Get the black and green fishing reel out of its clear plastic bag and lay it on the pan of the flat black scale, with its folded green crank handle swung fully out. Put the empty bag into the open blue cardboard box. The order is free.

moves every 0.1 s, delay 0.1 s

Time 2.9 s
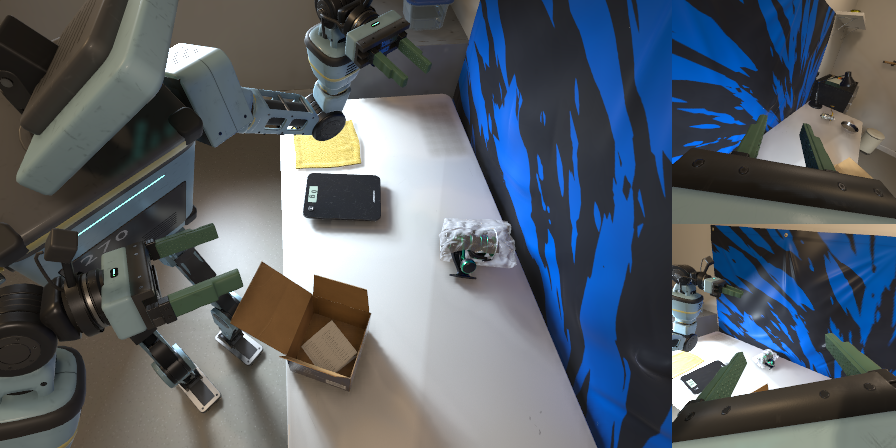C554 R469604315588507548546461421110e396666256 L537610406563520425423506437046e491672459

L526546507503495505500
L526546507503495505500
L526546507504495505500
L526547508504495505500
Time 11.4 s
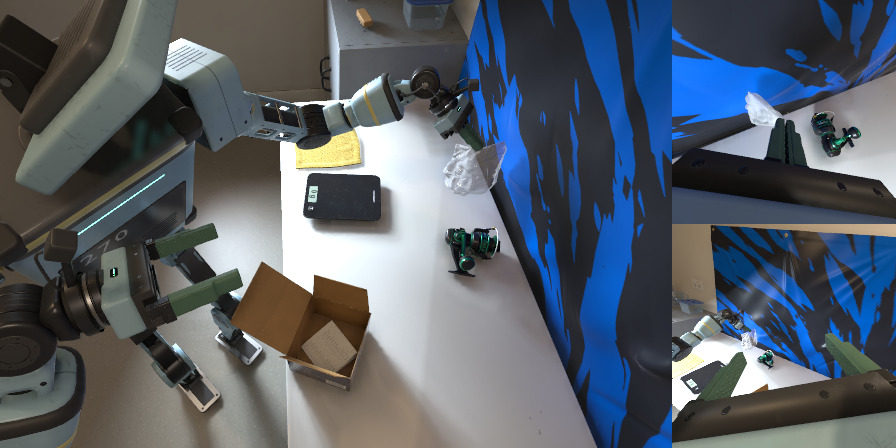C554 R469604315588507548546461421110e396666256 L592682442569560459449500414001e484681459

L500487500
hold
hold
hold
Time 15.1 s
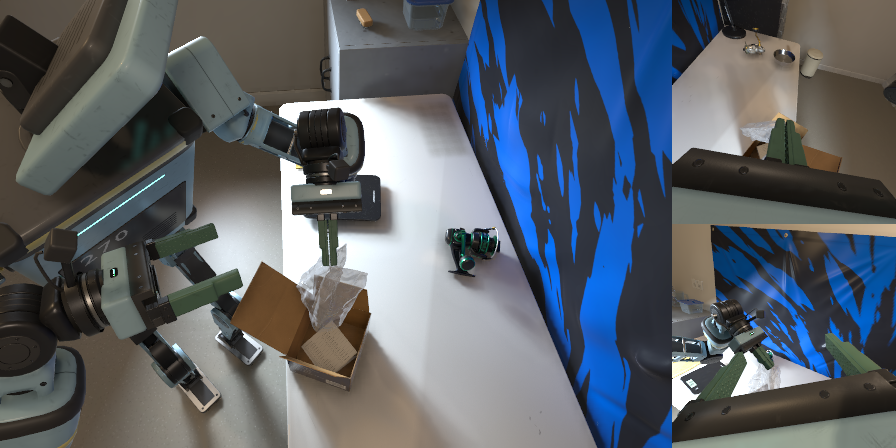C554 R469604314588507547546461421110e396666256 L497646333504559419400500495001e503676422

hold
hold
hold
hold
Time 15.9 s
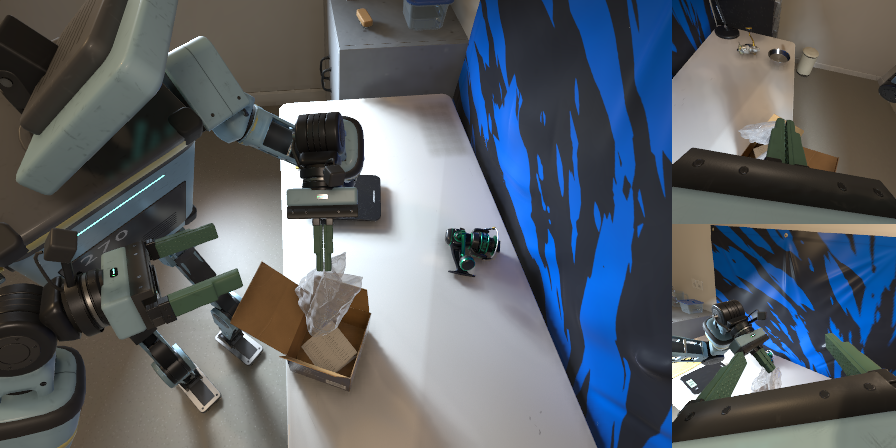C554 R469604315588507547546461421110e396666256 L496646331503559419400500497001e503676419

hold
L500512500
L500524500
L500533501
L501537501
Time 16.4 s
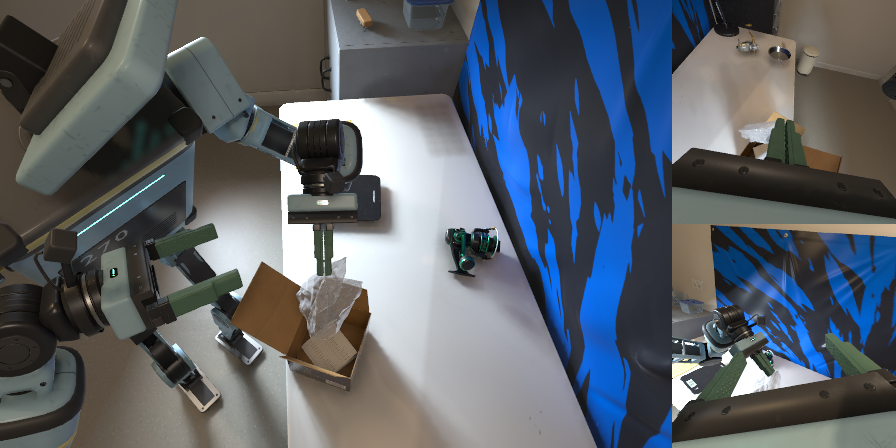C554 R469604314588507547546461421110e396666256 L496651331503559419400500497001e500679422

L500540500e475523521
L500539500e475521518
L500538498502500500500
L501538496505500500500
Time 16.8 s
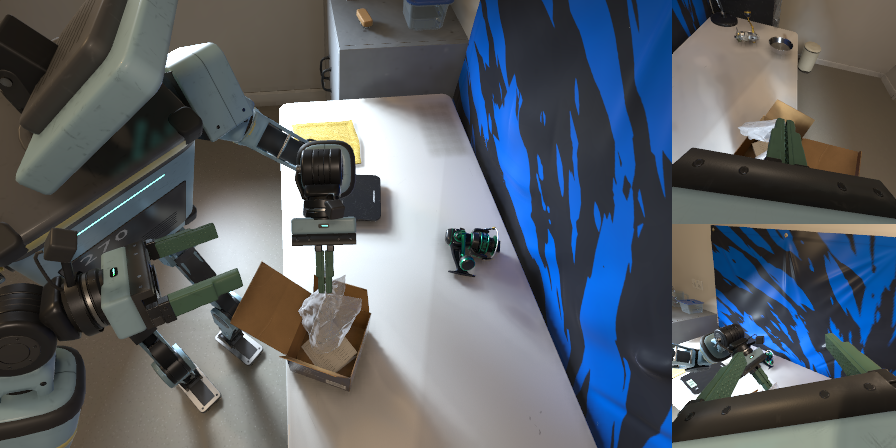C554 R469604315588507548546461421110e396666256 L496667331502559419400500497001e490689431

L501537494508500501500
L501537492511500501500
L501536491512500500500
L501534491511500500500
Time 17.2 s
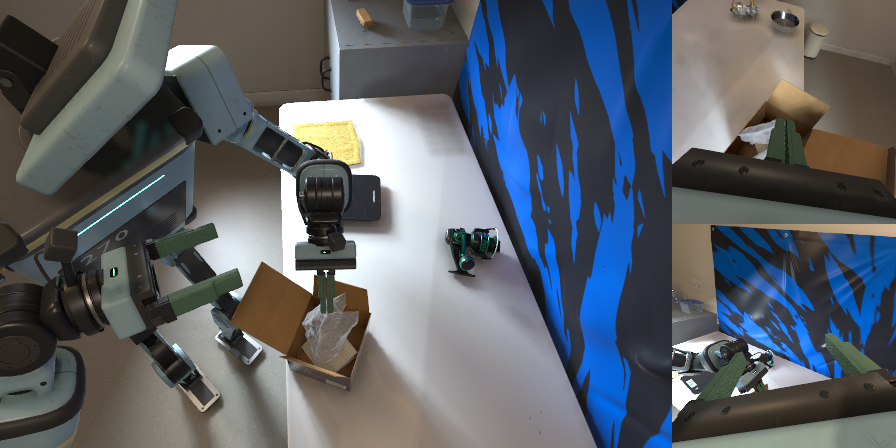C554 R469604315588507547546461421110e396666256 L496683329502567426400499497001e487691431

L501530493510500500500
L501523495508500500540
L501513497505500500540
L501504499502500500540
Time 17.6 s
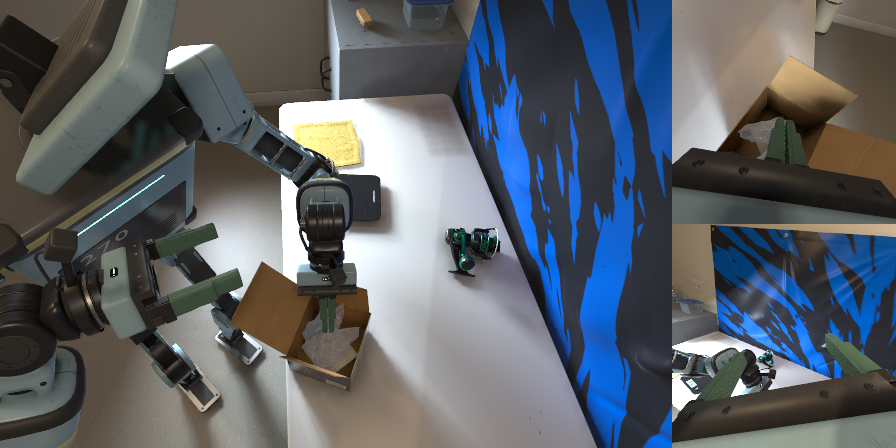C554 R469604315588507547546461421110e396666256 L496696325502577437400500497001e487692426

L500500500500500500529
hold
hold
hold
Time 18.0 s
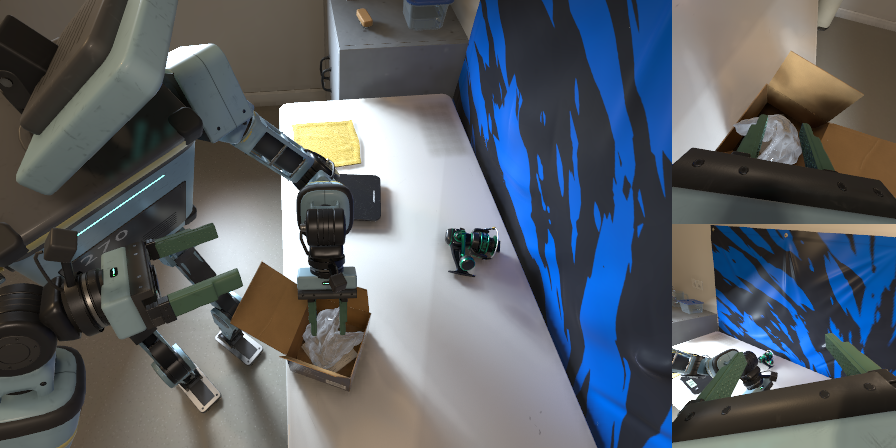C554 R469604315588507548546461421110e396666256 L497697325502578438400500497045e487692426

hold
L500488500502500500500
L500474501504500500500
L501460501505500499500e519484474
L503453503507500499479e528473474
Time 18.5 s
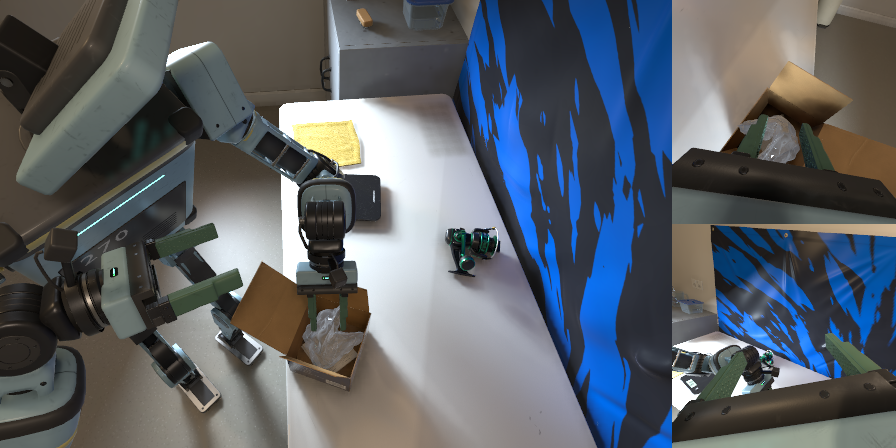C554 R469604315588507547546461421110e396666256 L497690325502581441400500497045e490690423

L513455511509501499500e539455489
L526463521512501499500e542443508
L538479530513500499500e534444525
L543493534512500498500e523452533
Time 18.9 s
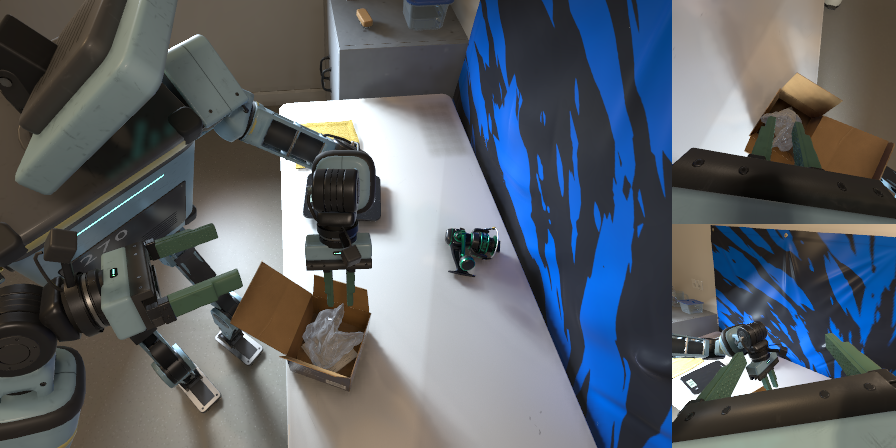C554 R469604315588507548546461421110e396666256 L504672331504588453400503498024e505673418

L546502535512501498500e512466530
L546505535512501499500e506477522
L546509534512501499500e504478520
L545514533512500498500e503482516
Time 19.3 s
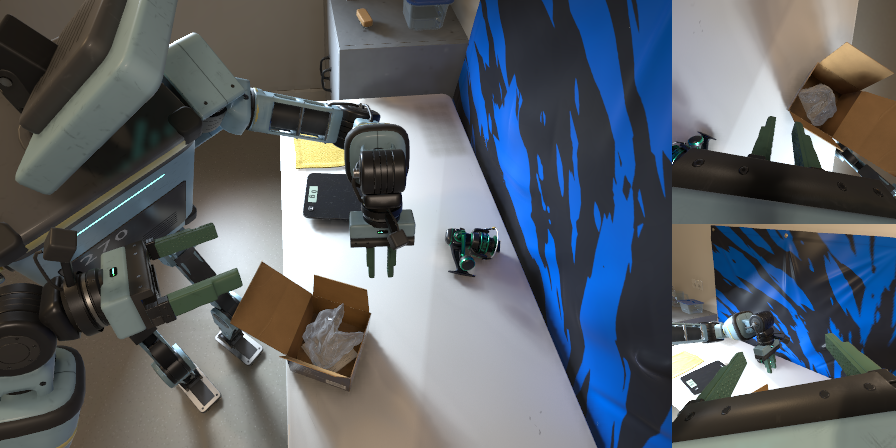C554 R469604314588507547546461421110e396666256 L524674346505595470400506500024e512657430

L544516533512500497500
L542521532512501498500
L543521531512501498500
L543522531512500498500
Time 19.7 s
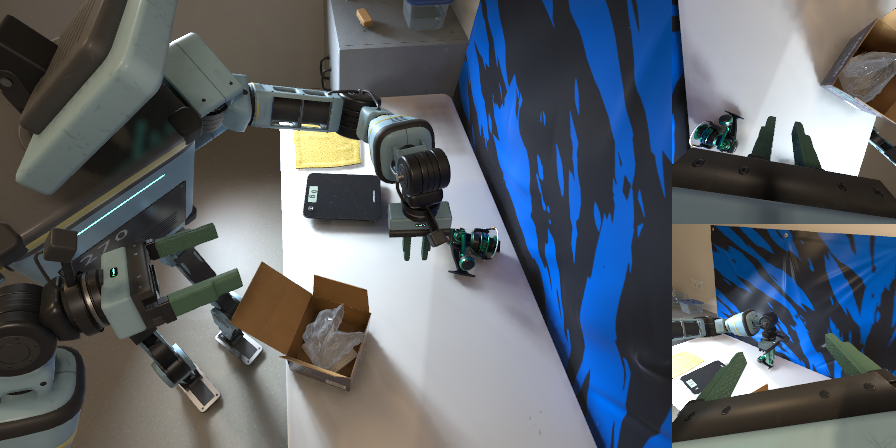C554 R469604315588507547546461421110e396666256 L543681360508599488400508503024e512651436

L542522531512500497500
L543522531512501497500
L543521530512501497500
L543522530512500497500
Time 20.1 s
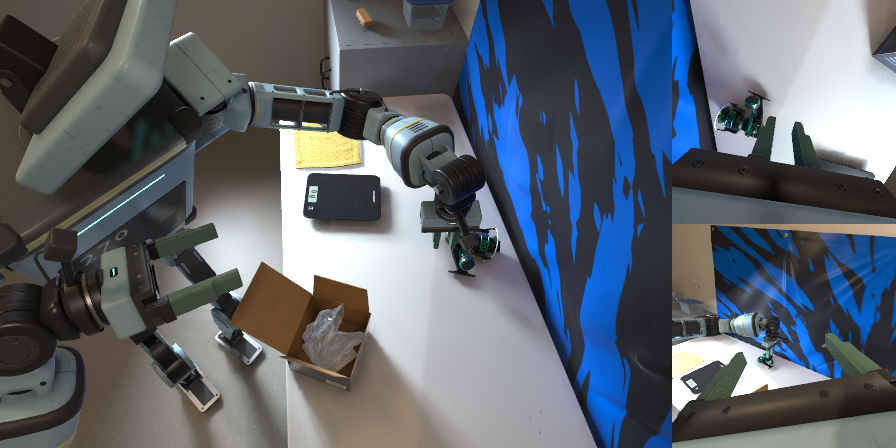C554 R469604315588507547546461421110e396666256 L562691374510599505401510505024e513650435

L538523528511500498500
L533525525511501498500
L524526519508501497500
L514529514506501498500
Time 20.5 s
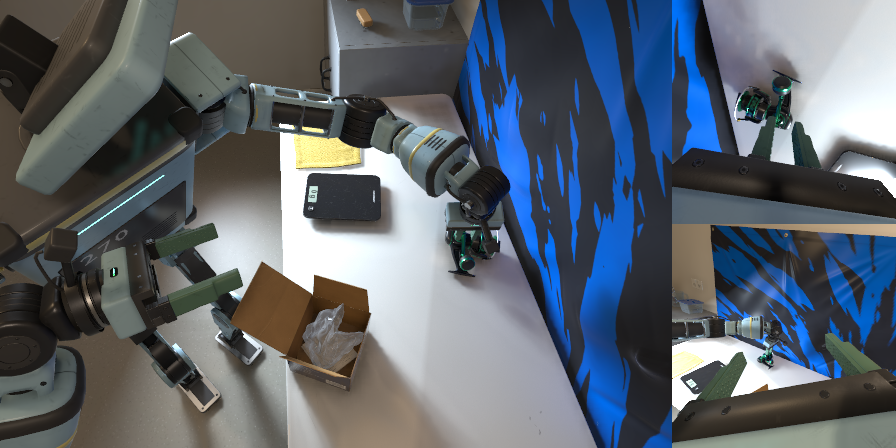C554 R469604315588507547546461421110e396666256 L577701386513597521401511508024e514650428

L507528510505500498500
L504524507504500499500
L503513503
hold
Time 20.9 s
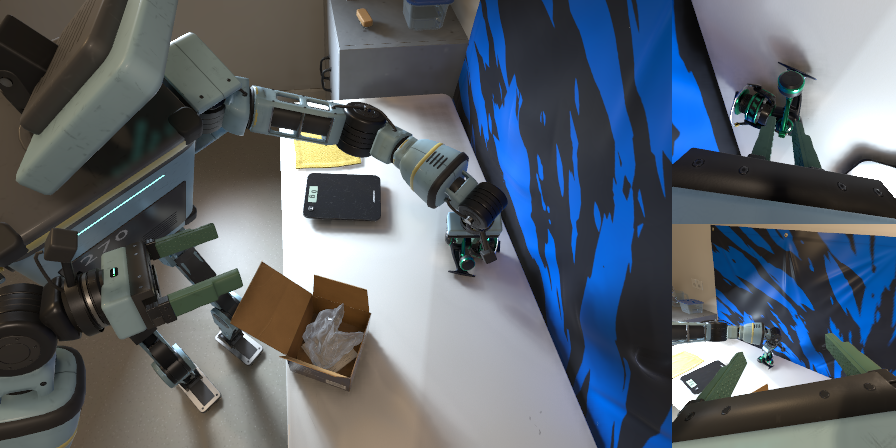C554 R469604315588507547546461421110e396666256 L581712390514595528401512509024e514653425

hold
hold
hold
L499507501
L499513503
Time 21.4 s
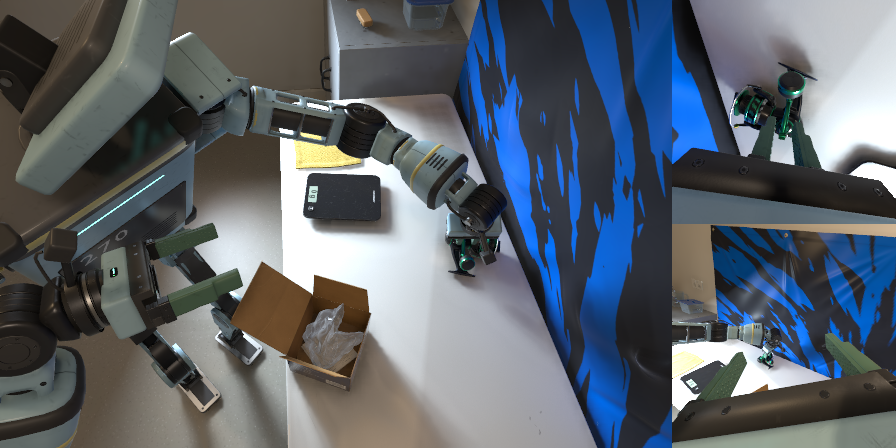C554 R469604315588507548546461421110e396666256 L581712390514595527401513509024e514653425

L500516504
L502515504500501499500
L502514503
L502512504
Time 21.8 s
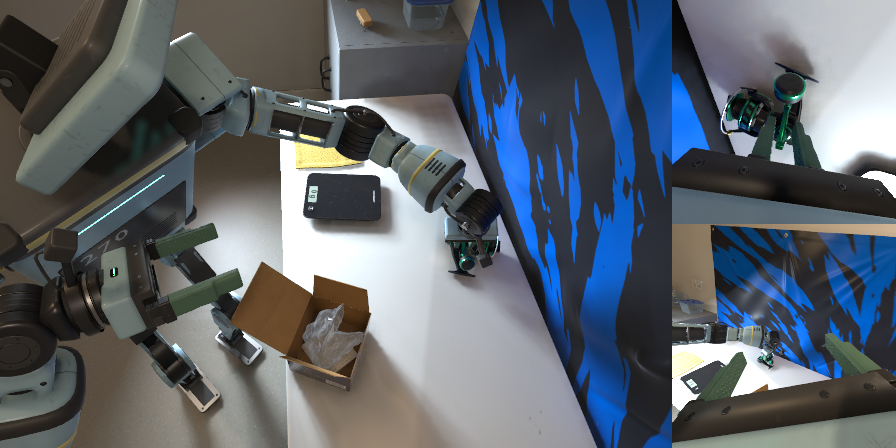C554 R469604315588507548546461421110e396666256 L581718391515595527401513509024e513656425

L501507502
hold
L500500500
L500500500500500500476
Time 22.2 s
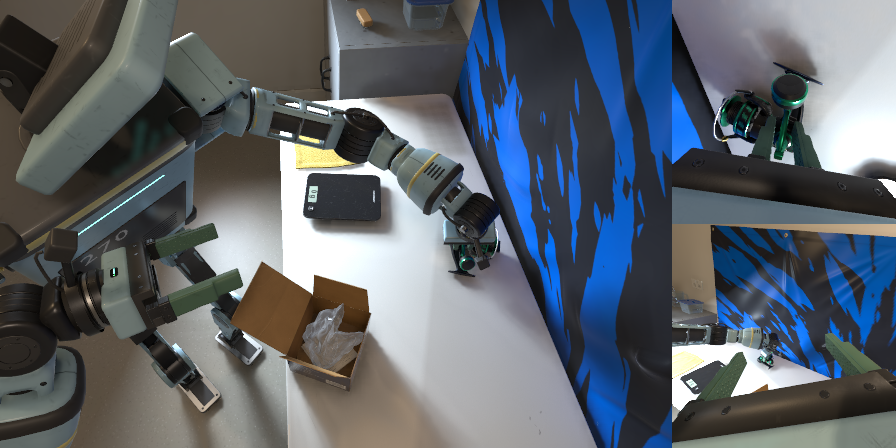C554 R469604315588507547546461421110e396666256 L581722392515595527401513510024e513657424

hold
hold
hold
hold
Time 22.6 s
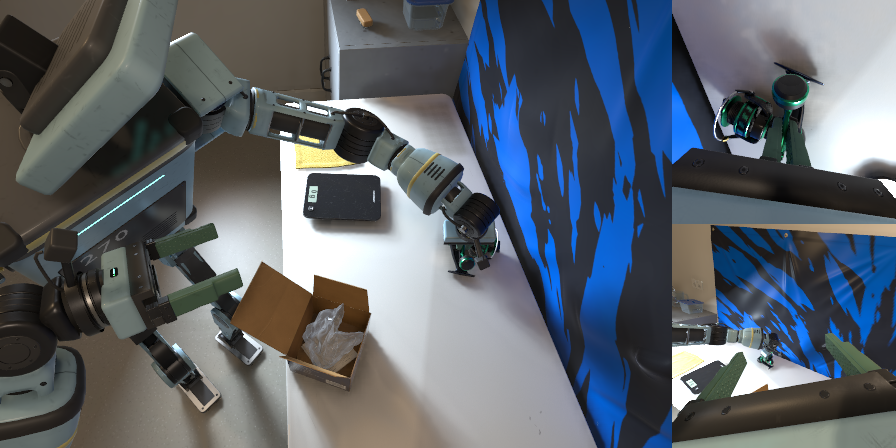C554 R469604315588507548546461421110e396666256 L581722392515595527401513510008e513657424

hold
L501498499495499500500
L501497498489499500500
L500496497485500500500
L500496496483501500500
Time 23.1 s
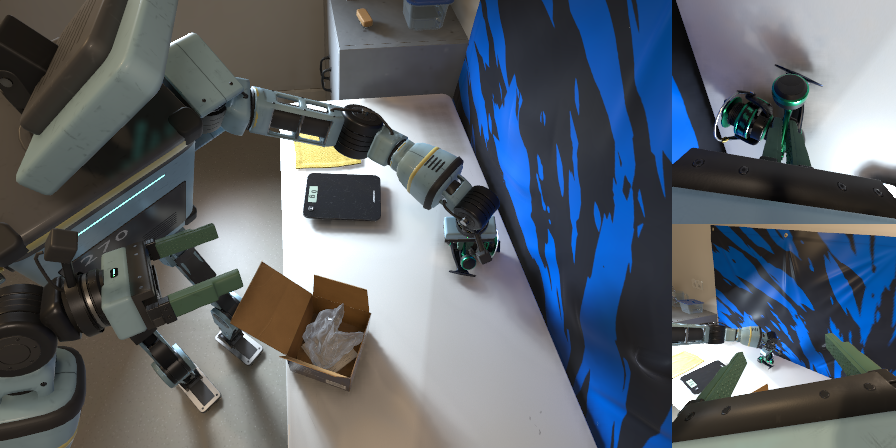C554 R469604315588507548546461421110e396666256 L581721391515597517401514507008e512657427

L500495496482500500500
L500495496481500499500
L500495496481501499500
L500495497482501499500
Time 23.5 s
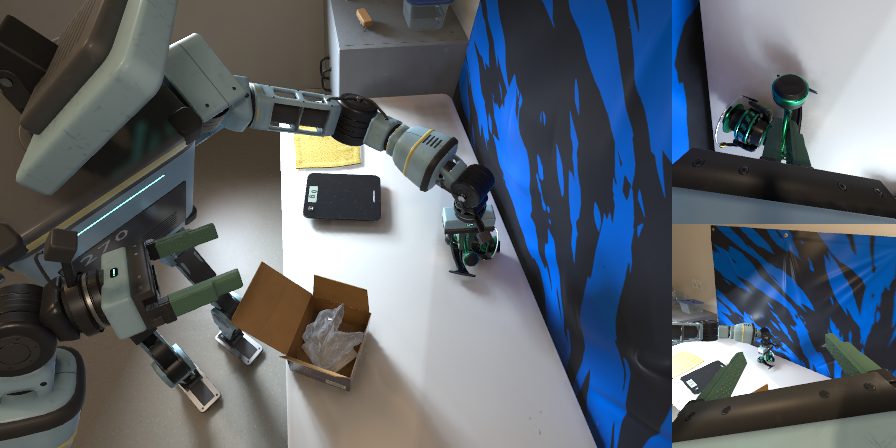C554 R469604315588507548546461421110e396666256 L581719390515598490401516504008e510657438

L501495497482500500500
L501494498482500500500
L500494498481500500500
L500494499481500499500
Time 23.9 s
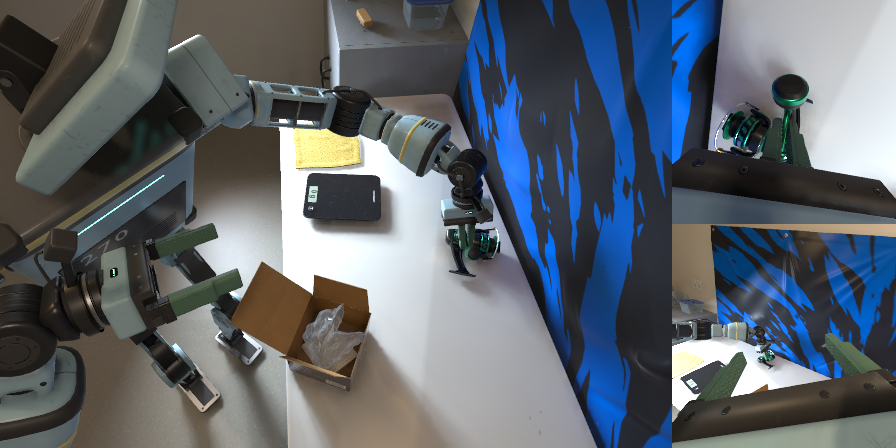C554 R469604315588507548546461421110e396666256 L581717389516592464401517500008e507657446

L500494499482501499500
L500494499482501500500
L500493499482500500500
L500491501482500500500
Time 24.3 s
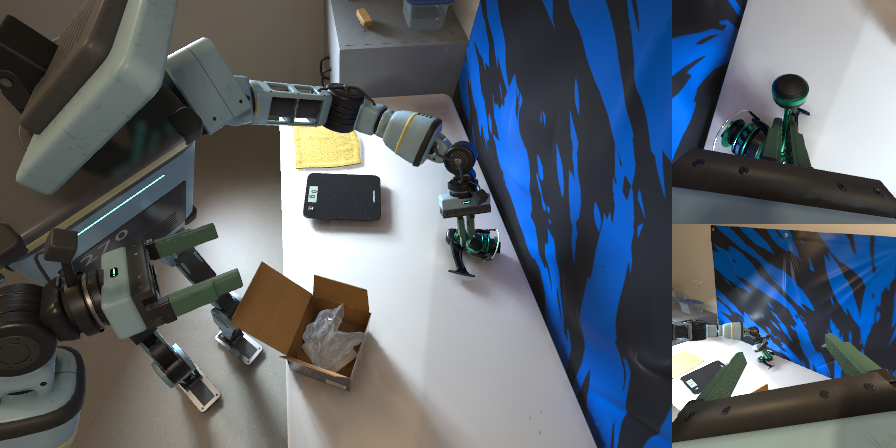C554 R469604314588507548546461421110e396666256 L581714388516578439402517496008e503660452

L500486501484500499500
L500482501488500499500
L500480500494500500500
L500481500498500500500
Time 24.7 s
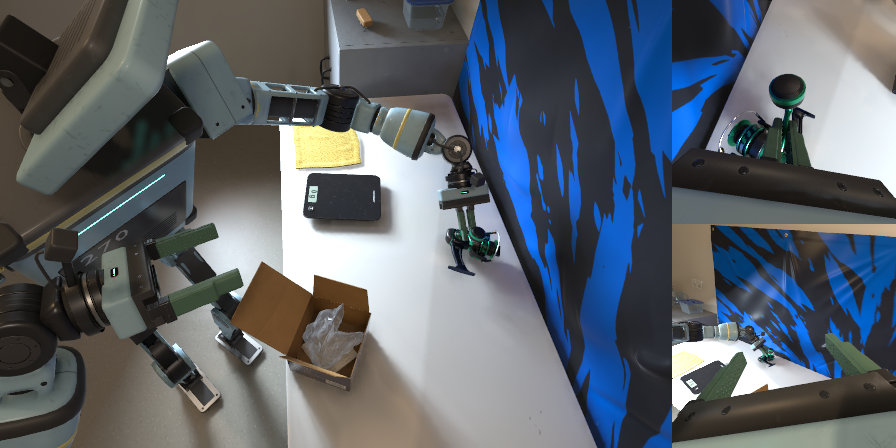C554 R469604315588507548546461421110e396666256 L581709388516564425402516492008e500662455

L500484500
L499489500
L499494500
L500497500
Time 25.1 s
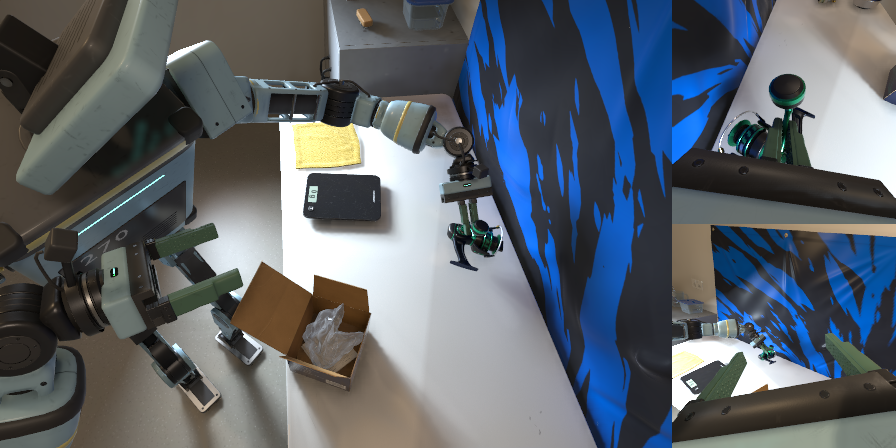C554 R469604315588507548546461421110e396666256 L581703388516563424402515492008e500660457

hold
hold
L492497506
L483494512
L476492518
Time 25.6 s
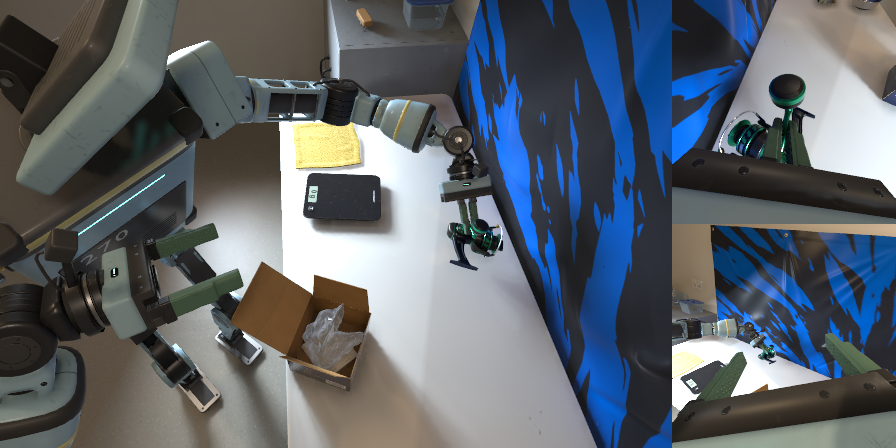C554 R469604314588507548546461421110e396666256 L580702389516563424402515492008e500659459

L473492519
L473494518500501499500
L474496516e489461525
L480498513e493461517
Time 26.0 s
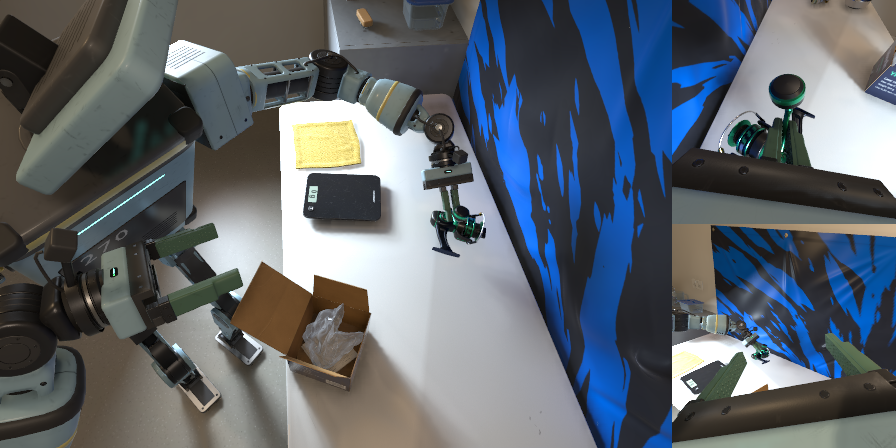C554 R469604315588507548546461421110e396666256 L569700397517563424402516492008e493648473

L486499508e500469507
L489500503500501501500e499486504
L490500502e493505506
L491501506
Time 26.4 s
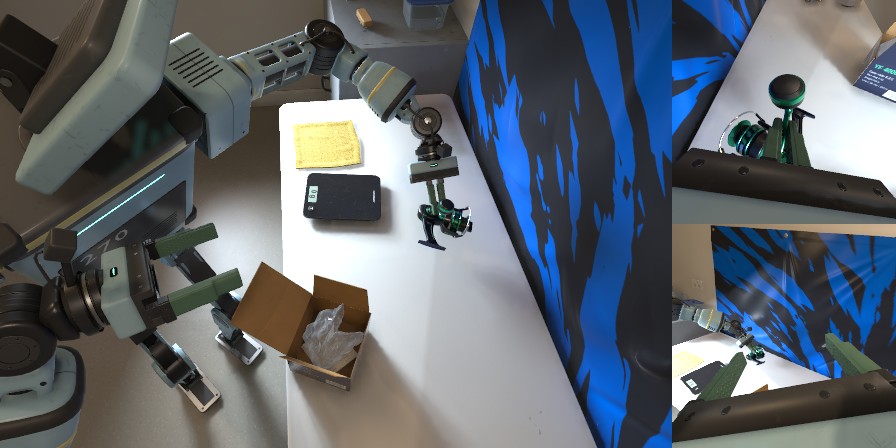C554 R469604315588507548546461421110e396666256 L562699401516563424402516492008e491636477

L492499508
L490498509
L481499513
L472500519
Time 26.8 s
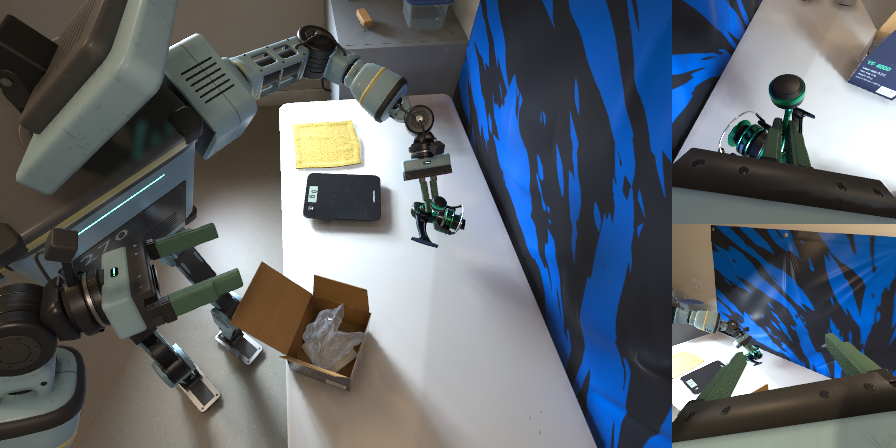C554 R469604315588507548546461421110e396666256 L558699404516563424401515492008e485642481

L465500524
L462498526
L461499527
L461499527
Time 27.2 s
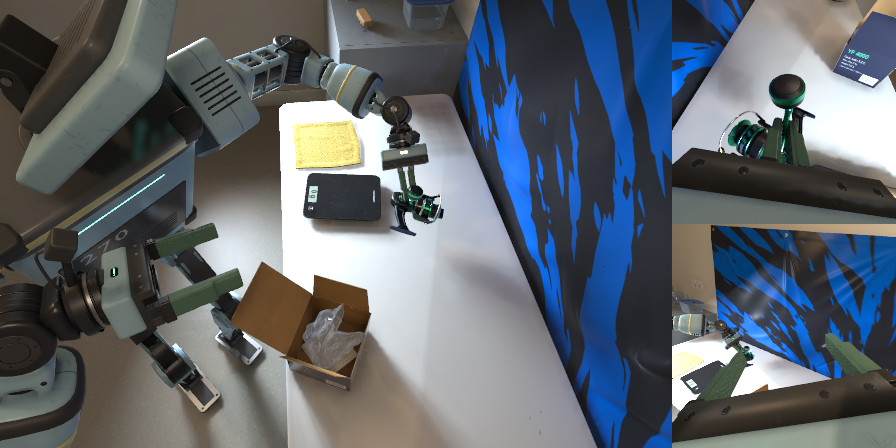C554 R469604315588507548546461421110e396666256 L544700414516563424402516492008e467652489

L460500527
L459500527
L459500526
L460499525e454499504
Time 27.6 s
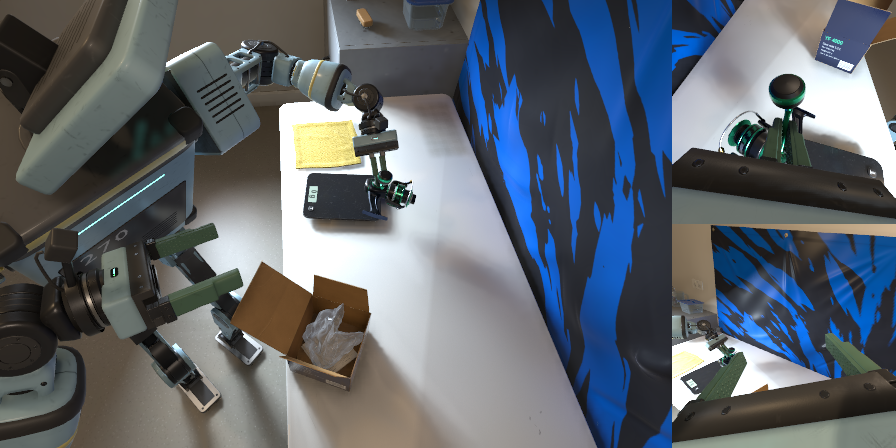C554 R469604315588507548546461421110e396666256 L527700426517563424402516492008e446656494

L461499525
L465501523
L472505518
L479510513
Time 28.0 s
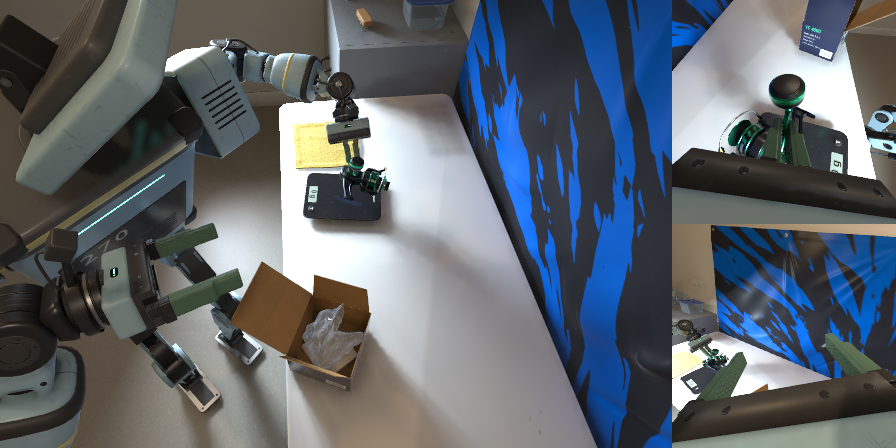C554 R469604315588507548546461421110e396666256 L511700437517563424402516492008e427656495

L486514509
L489516506
L491512502
L493507499
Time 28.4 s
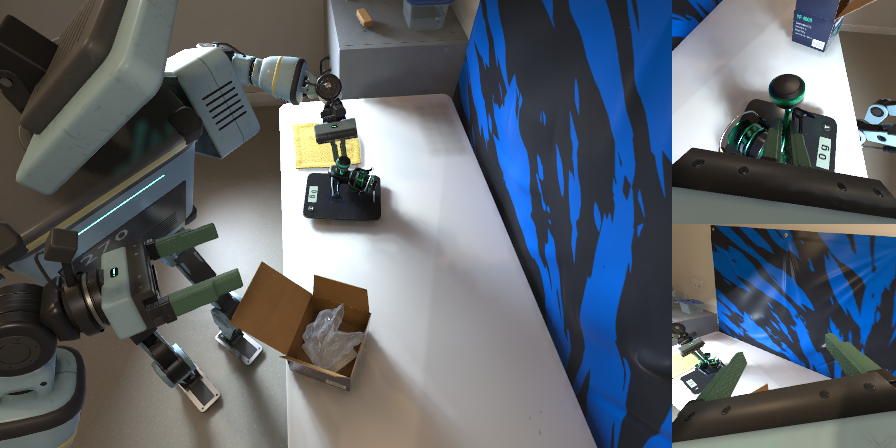C554 R469604315588507548546461421110e396666256 L504705441516563424402516492008e420658493

L495503498
L498501499
hold
hold
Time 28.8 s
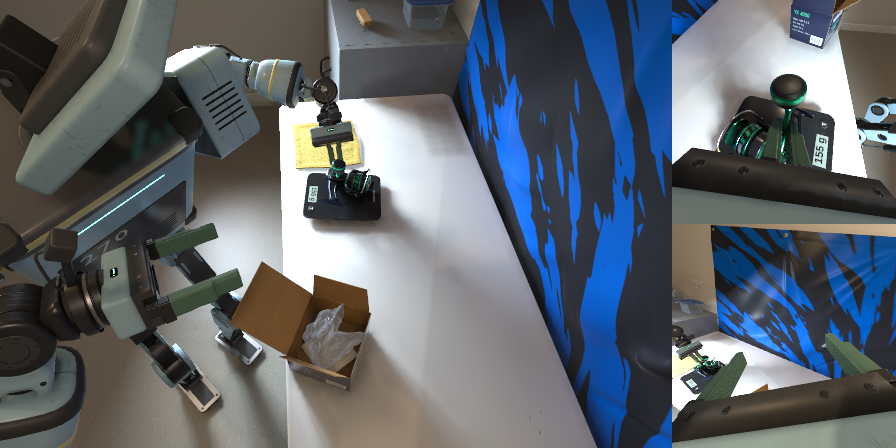C554 R469604315588507548546461421110e396666256 L501707441517563424402516492008e418658492

L500500500501500501500
L500502500
L500503500
L500503501500500501500
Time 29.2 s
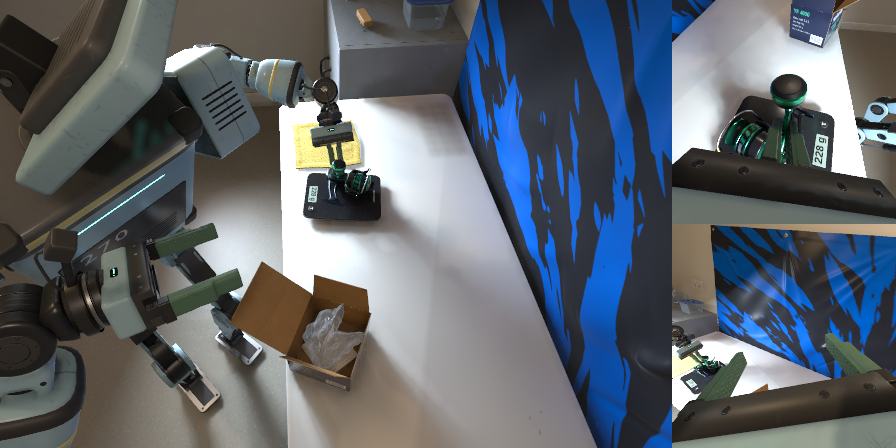C554 R469604315588507547546461421110e396666256 L501707441516563424402516492008e418658492

L500500500500500500500
hold
hold
L501500501500500501500
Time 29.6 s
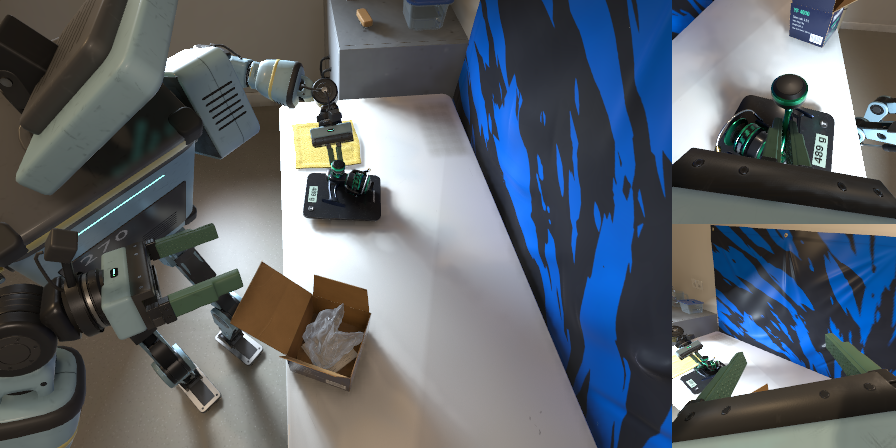C554 R469604315588507547546461421110e396666256 L501708441516563424402516492008e418658492

hold
L500500500
hold
hold
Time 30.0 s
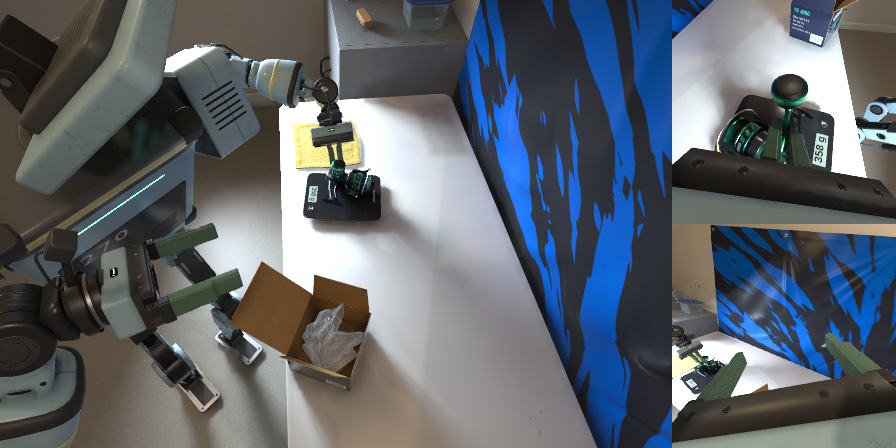C554 R469604315588507548546461421110e396666256 L502708441516564424401515492008e418658492

L501500500500500502500
L502501499501500503500
L503501500501497503500
L503501500501494501500
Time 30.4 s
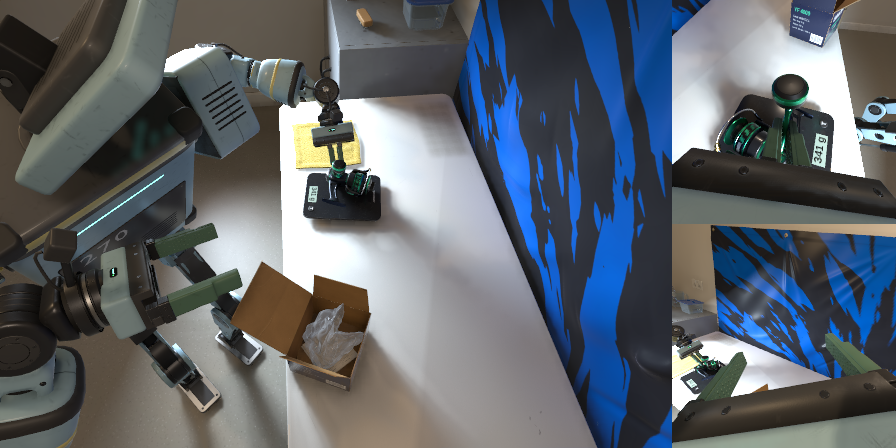C554 R469604315588507548546461421110e396666256 L502708441515564425401514492008e419658493

L502501500500492500500
L502500500500492500500
L502501501500492501500
L502501501500492500500
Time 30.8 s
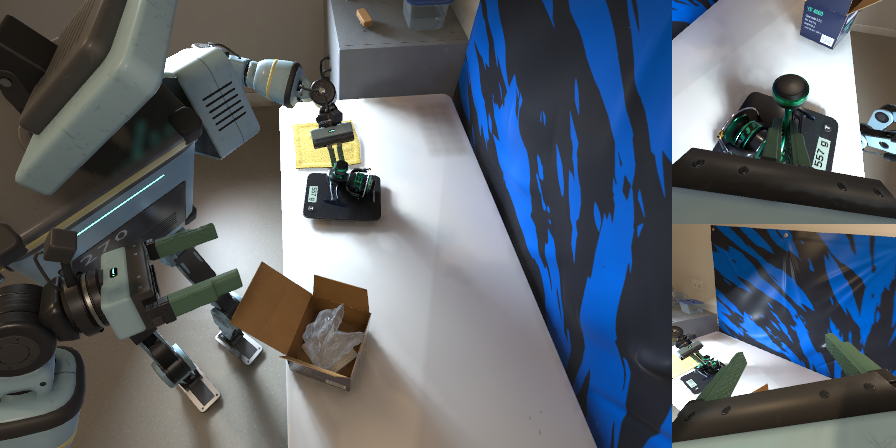C554 R469604314588507547546461421110e396666256 L503708441522565427402513482008e416657492

hold
hold
hold
L500500500
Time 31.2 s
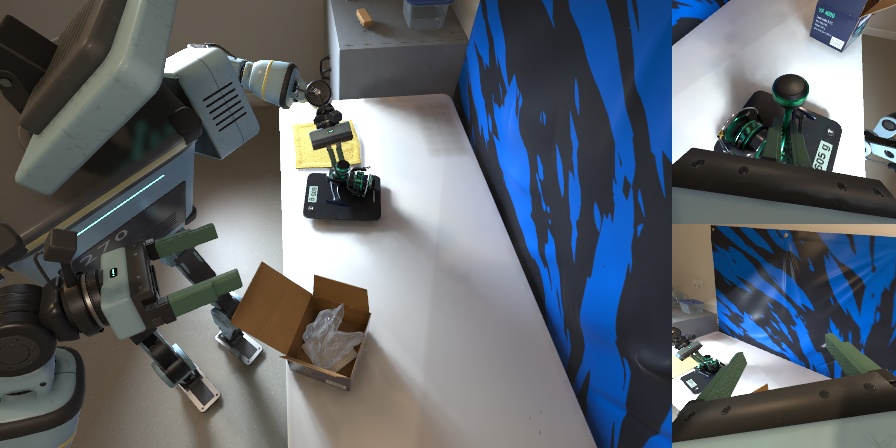C554 R469604314588507548546461421110e396666256 L503708441527565429404513476008e414657492

hold
hold
hold
L500499500
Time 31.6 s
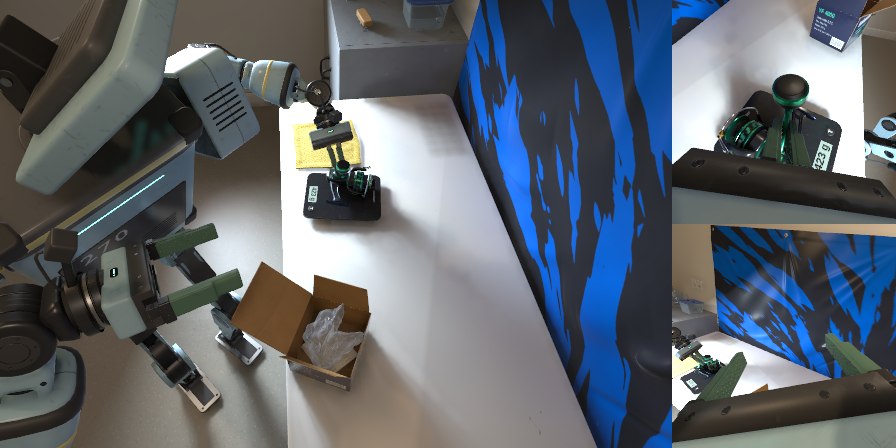C554 R469604315588507548546461421110e396666256 L504708441527565429404513476008e414657492

hold
hold
hold
L500500500500500500528
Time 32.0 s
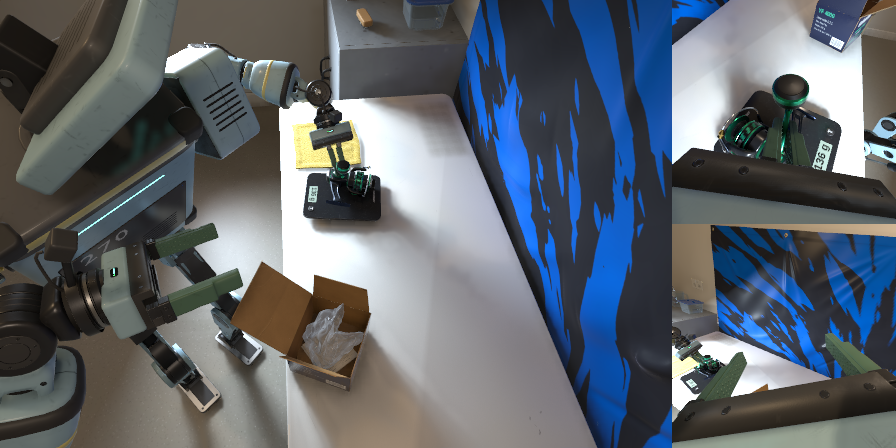C554 R469604315588507547546461421110e396666256 L504708441527565429404513476008e414657492

hold
hold
hold
L500499501
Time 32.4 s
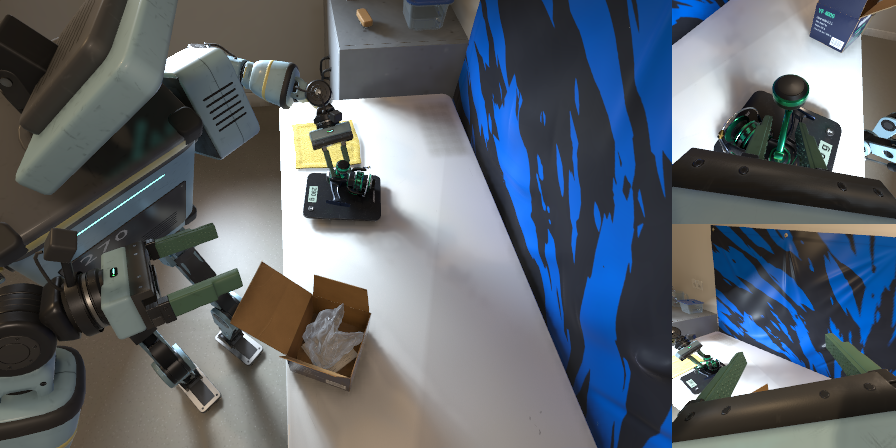C554 R469604315588507548546461421110e396666256 L504708441527565429404513476036e414657492

L498494506
L495487512501500500524
L493480515
L494475515
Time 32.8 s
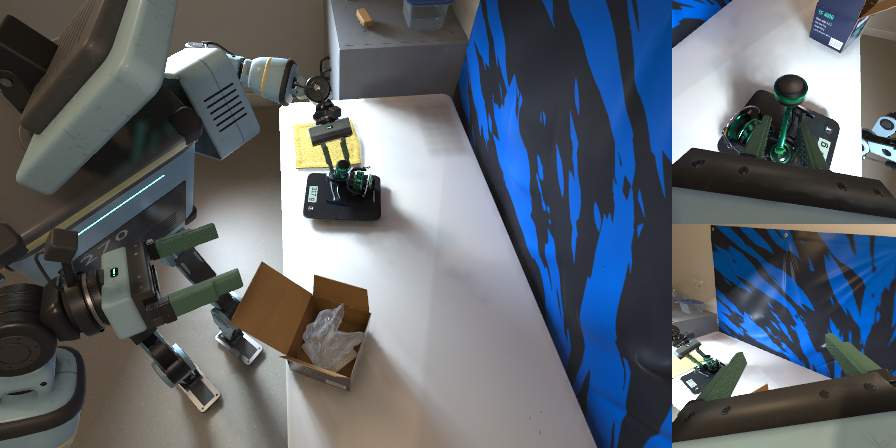C554 R469604315588507548546461421110e396666256 L503705444527565429404513476040e413656492

L495468512
L496461509499500501500
L497457507e496496500
L498458506e497498500
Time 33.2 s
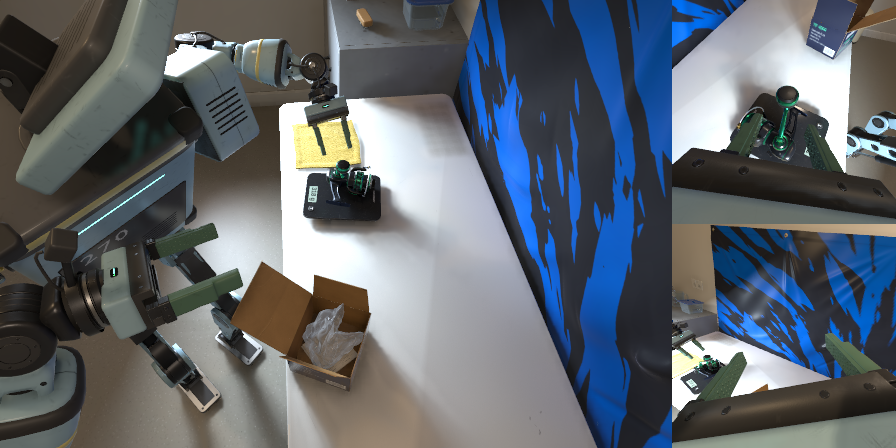C554 R469604315588507548546461421110e396666256 L500691449527566429404513475060e409650493

L498466505e500496501
L499477503e501494502
L500488501e500497501
Le500497501
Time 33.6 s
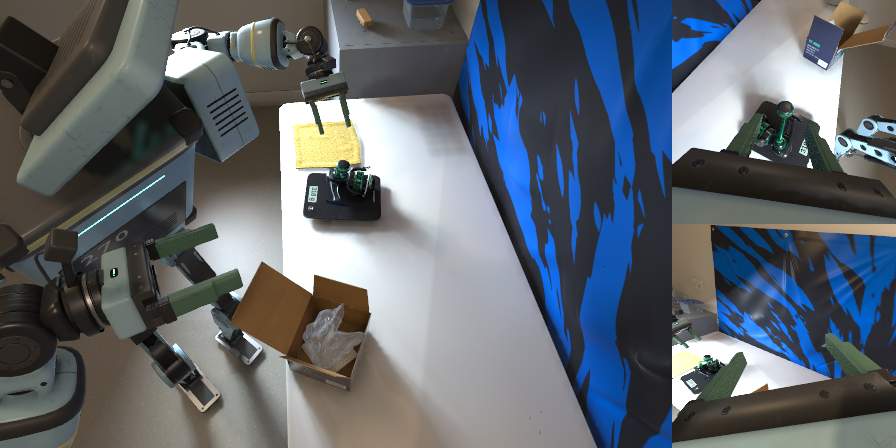C554 R469604315588507548546461421110e396666256 L500677452527566429404512475060e409648493

hold
hold
hold
hold
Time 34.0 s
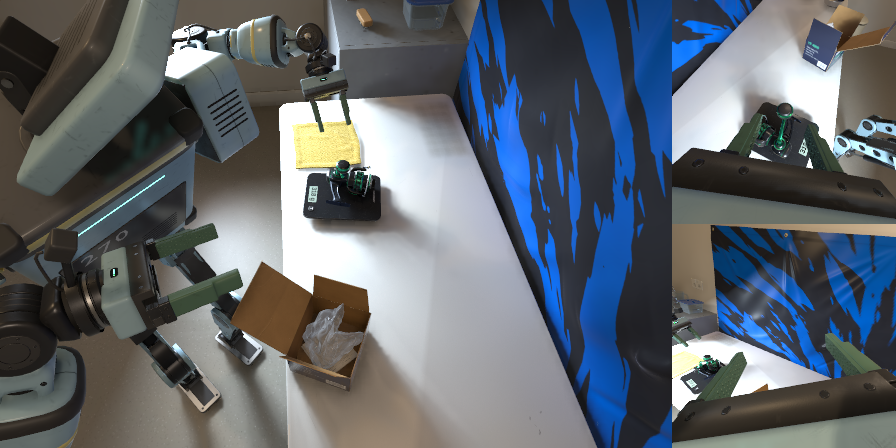C554 R469604315588507548546461421110e396666256 L500676452527565429404512475060e409647493

L500500500
hold
hold
hold
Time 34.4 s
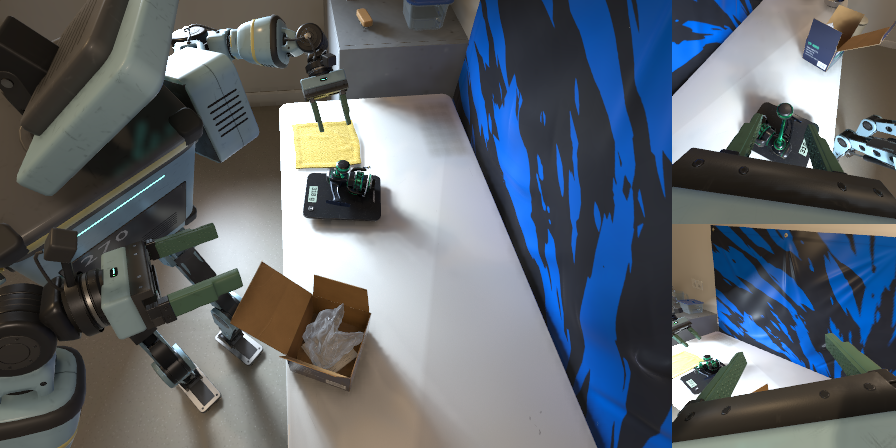C554 R469604315588507548546461421110e396666256 L500676452527565429404512475060e409647493

hold
hold
hold
hold
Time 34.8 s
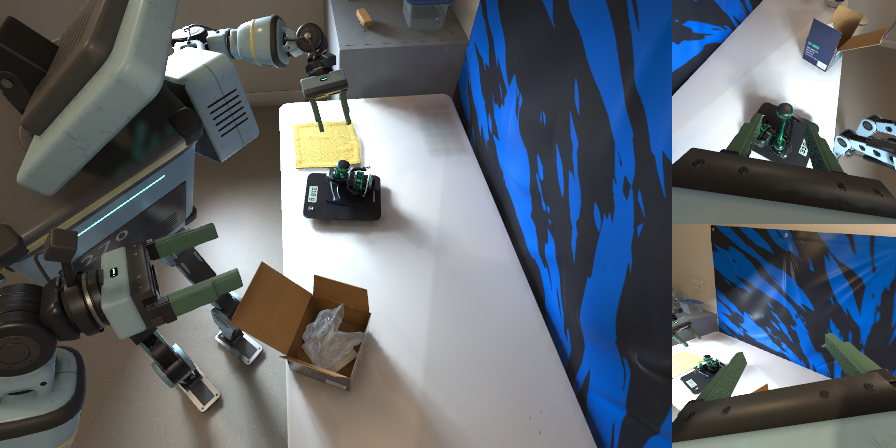C554 R469604315588507548546461421110e396666256 L500676452527565429404512475060e409647493

done
